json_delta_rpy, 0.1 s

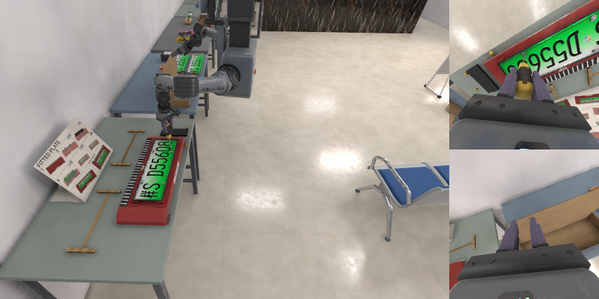R 514 -342 406, 84 -10 -53, -11 -99 0, 26. L 351 347 249, 0 0 -100, 51 86 0, 31. Base. Camera -137 1442 1100, 11 -75 -66, -99 -16 1

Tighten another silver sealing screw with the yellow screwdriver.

{"left": {"position": {"x": -0.7, "y": 0.7, "z": -2.2}, "rotation": {"roll": 0.0, "pitch": 0.0, "yaw": -2.1}, "grip": 0.23}}
